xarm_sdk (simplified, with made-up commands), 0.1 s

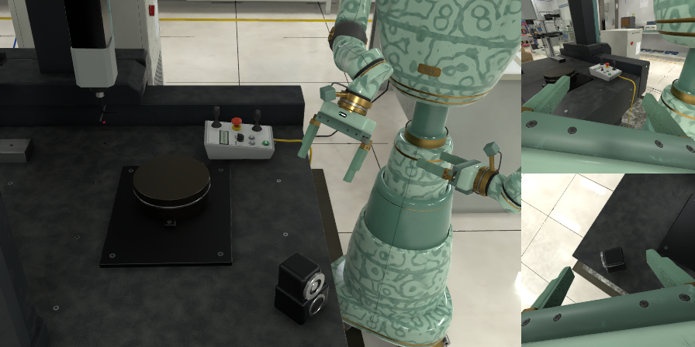R 632 -68 400, 54 -14 -83, -24 -97 1, 110. L 316 92 284, -27 -96 -7, -92 28 -27, 110. Camera 1576 292 1093, -71 -39 -58, -49 87 3
right.set_servo_cartesian([632.2, -68.1, 400.3, 179.5, -33.8, -13.6])
right.set_gripper_position(850)
left.set_servo_cartesian([316.3, 92.3, 283.5, -104.6, -73.8, 178.4])
left.set_gripper_position(850)

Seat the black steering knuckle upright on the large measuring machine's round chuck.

right.set_servo_cartesian([632.2, -68.8, 378.8, 179.5, -33.8, -13.6])
left.set_servo_cartesian([316.7, 92.4, 263.1, -104.5, -73.7, 178.4])
